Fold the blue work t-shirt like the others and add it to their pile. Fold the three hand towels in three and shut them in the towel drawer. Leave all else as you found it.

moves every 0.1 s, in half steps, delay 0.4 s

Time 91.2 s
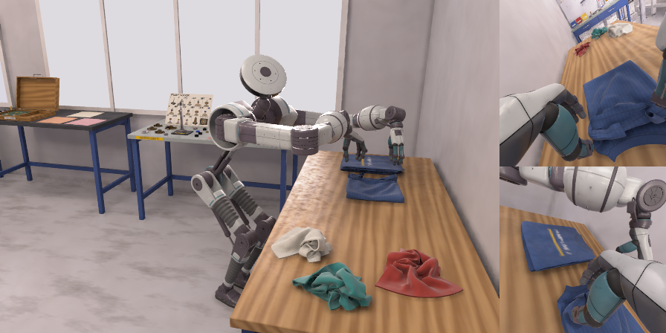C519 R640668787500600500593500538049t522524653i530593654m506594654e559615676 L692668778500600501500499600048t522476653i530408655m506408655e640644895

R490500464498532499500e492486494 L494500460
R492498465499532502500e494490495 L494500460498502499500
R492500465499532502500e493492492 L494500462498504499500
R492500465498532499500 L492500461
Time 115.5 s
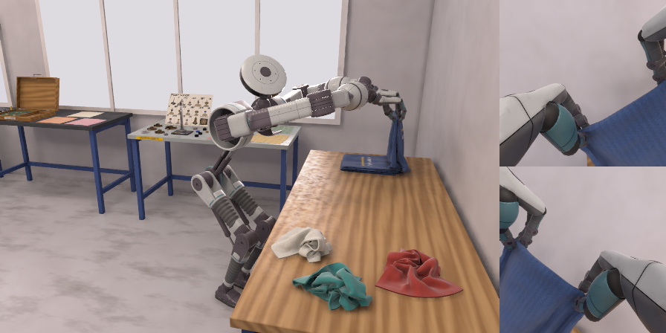C519 R705620814546589499589454498002t526538653i529561655m504558654e582584726 L718620865544589490413545520002t517462653i530441654m507439654e588606952

R463534509 L464536512499500506500
R464536510500500504500e505528489 L463536509502500505500
R464538510499500506500e509548486 L465536508502500505500
R465538508499502506500 L465536508
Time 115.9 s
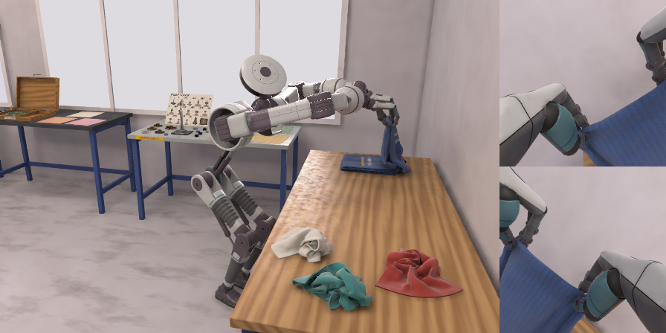C519 R696630816543590498590457497002t526538653i529561655m504558654e582586723 L709629867541591490412542521002t517462653i530441654m507439654e578600956

R464536510500502504500 L464538510500500504500
R464534512500500504500 L464536512500500504500
R464536510500500504500 L463536509502500505500
R465538508500502504500 L464536510502500505500
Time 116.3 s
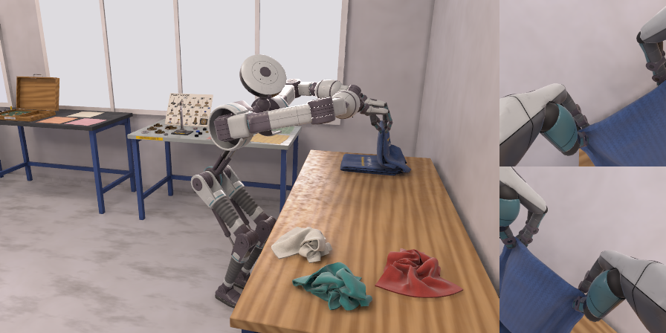C519 R688638818539592498592460497002t526538653i529561655m504558653e583594721 L701637869538592491410539521002t517462653i530441654m507439654e571597958

R465538508499502506500 L464536507500500504500
R464536510e504528495 L464536510500500504500e473496505
R462536511500500504500e505548494 L464536510500500504500e472498507
R464538510500500504500e505542494 L464536510500500504500e473496505
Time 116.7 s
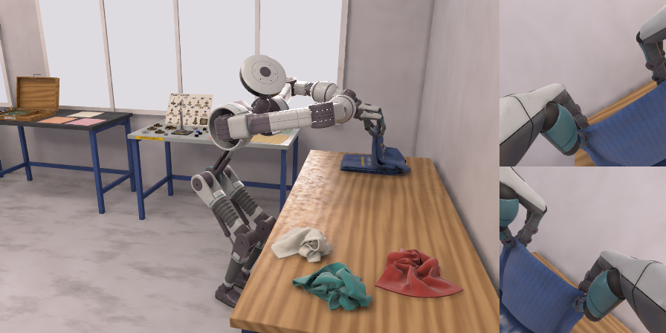C519 R680646821537593498593463496002t526538653i529561654m504558653e584597719 L693646871535593492409536521002t517462653i530441654m507439654e565594959

R465538508500500504500 L463536509502500505500e473494505
R465536508 L463538509
R464536510500500504500 L464536510501500503500
R464538510e504544497 L464538510500500504500
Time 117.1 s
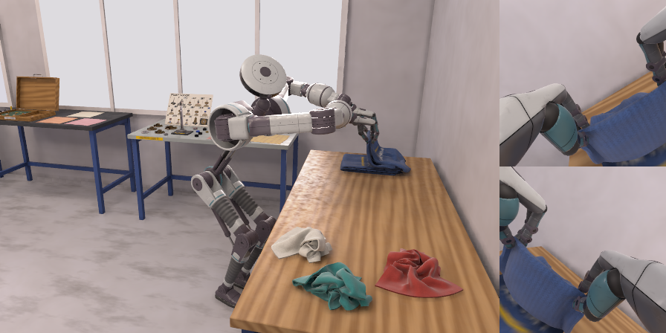C519 R672654823534594498594466495002t526538653i529561654m504558653e584605718 L685653873533594492408534521002t517462653i530442654m507439654e558594961

R464536510498500504500e504560497 L464538510500500504500
R463538509500500504500 L463536509500500504500
R463536509500500504500 L463534509
R463538509e501544503 L462536511500500504500
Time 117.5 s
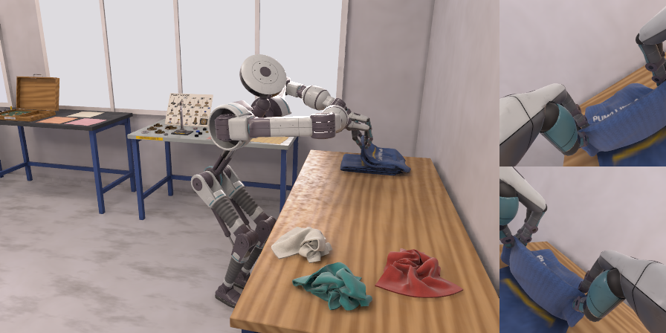C519 R665661825533595498594467495002t526538653i529561654m504558653e585609717 L678661875531595493408532521002t517462653i530442654m507439654e554593961

R464534512498500504500e500564504 L463536509
R464536510 L464536510502500505500
R464536510500500504500 L464534510
R465532508e497546505 L464532510
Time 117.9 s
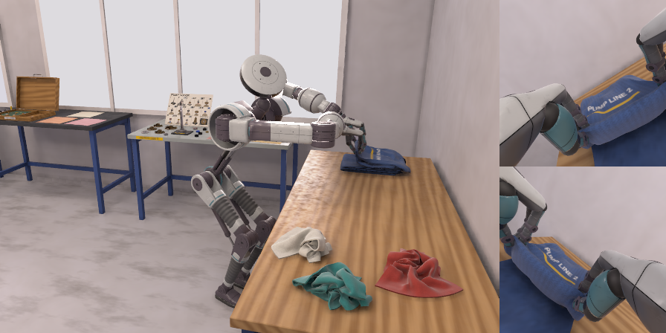C519 R656670827530595498595470495002t526538653i529561654m504558653e585622717 L669670878529595493407530521002t517462653i530442654m507439654e547594962

R467526509e495562506 L467526509501500503500
R472524509499500502500 L471522506
R475522506 L476520504
R480518506499500502500 L480518506501500503500
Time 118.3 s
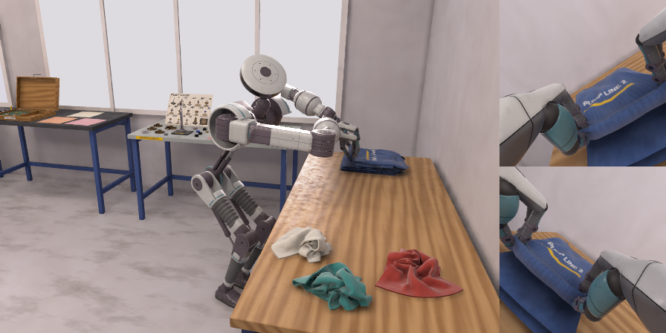C519 R649677829528596498596472495002t526538653i529561654m504558653e585629718 L662676880527596493406528521002t517462653i530442654m507439654e543594963

R482514505 L482514505
R488510503501500503500e497520501 L487510505
R490508502e496526500 L492508503499502502500
Re496520503
